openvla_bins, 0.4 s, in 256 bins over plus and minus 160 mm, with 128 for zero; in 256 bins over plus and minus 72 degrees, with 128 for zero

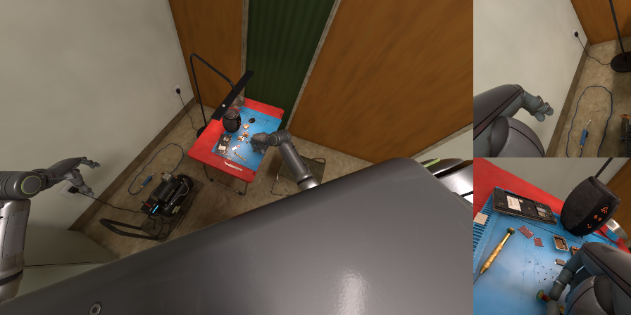R 121 -44 969, 0 52 85, -62 -67 41, 0, tips 21 45 127, 22 64 129, 8 52 81, -12 48 73, -25 48 66. L -598 88 653, 0 52 85, 34 80 -49, 114, tips 18 13 147, 28 -124 148, 8 -124 149, -12 -48 78, -26 -47 71. Camera 804, 0 -52 -85

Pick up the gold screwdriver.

128 129 128 128 128 128 0 128 128 128 128 128 128 128 128 124 128 129 125 127 128 125 128 128 128 128 128 128 255 128 128 128 128 128 128 128 128 128 128 128 128 128 128 128
